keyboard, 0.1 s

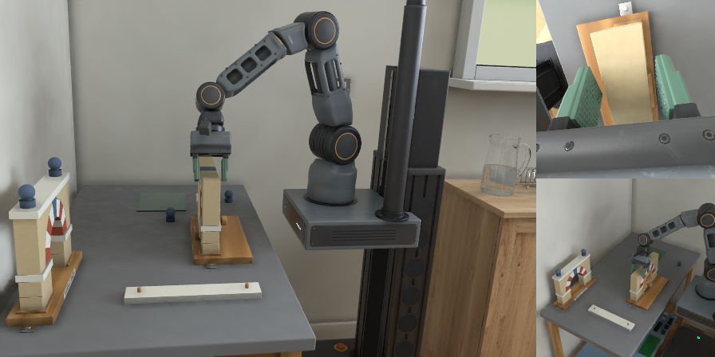R -123 309 1182, 6 92 -38, -98 0 -17, 54. Base. Camera 510, 1 25 97, 100 -5 0

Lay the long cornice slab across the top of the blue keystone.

> a1 r21 s3 i1 e4 z3
